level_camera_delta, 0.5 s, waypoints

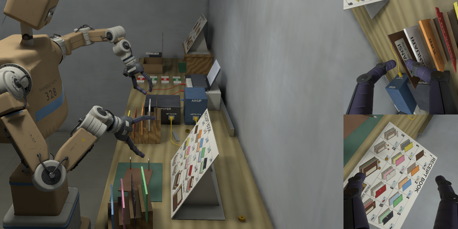R -80 628 1331, 70 50 50, 25 -84 49, 126, tips 0 -74 146, 0 74 147. L -106 597 1785, 52 84 -15, -76 53 38, 17, tips 0 17 146, 0 -16 146. Base. Camera 859, 1 37 93, 100 -2 0

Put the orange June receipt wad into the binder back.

R500500500t500500500i500500500 L472576565478452521501i500499500 B500500500
